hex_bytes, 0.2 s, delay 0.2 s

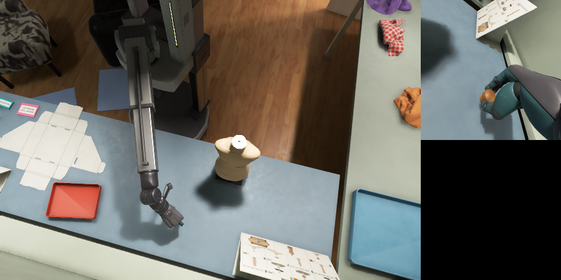R -155 1364 112, -1 100 0, 73 1 -69, 23, tips 15 28 122, 24 65 123, 6 66 123, -8 29 65, -17 31 57. Base. Camera 2178, 0 94 34, 100 0 0

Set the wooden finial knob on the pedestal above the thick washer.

9A88006647E980677DE98800800800800800800800800800800800800800800800800800800
